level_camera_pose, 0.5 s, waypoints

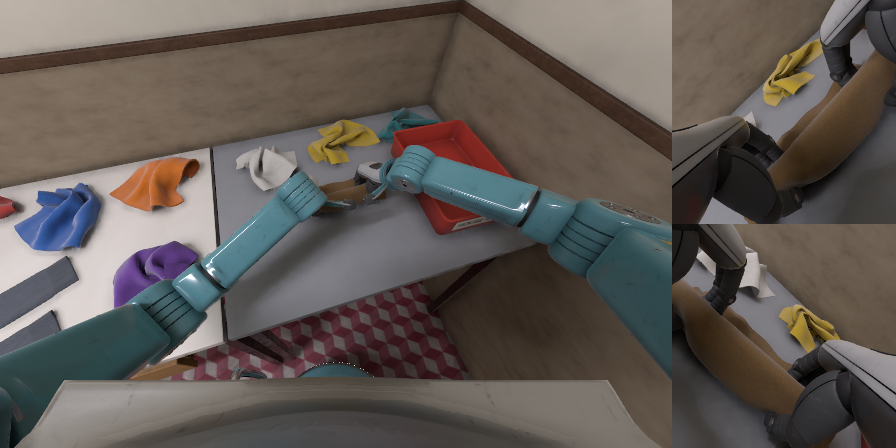R 77 540 436, -7 100 1, -39 -3 92, 17, tips 16 35 122, 21 65 124, 4 67 124. L -56 539 394, 5 100 5, 20 4 -98, 16, tips 16 -34 122, 21 -65 125, 4 -66 124. Base. Head 0 57. Camera 554, 0 84 54, 100 0 0
R519635359493600501461497592017t500500500i500500500m500500500 L486635348505600505520504402016t500500500i500500500m500500500 B500500500 E500500

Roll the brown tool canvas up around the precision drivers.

R519635359493600501461497592014t500501500i500498500m500499500 L486635348505600504520503402000t501490497i500509498m500505499
